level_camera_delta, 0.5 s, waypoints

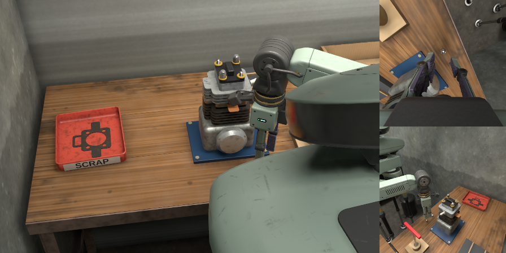R 154 760 779, 0 100 0, -39 0 -92, 36. Base. Camera 846, -1 66 75, 100 2 0

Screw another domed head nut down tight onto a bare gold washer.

R501526498500491500500 B500500500
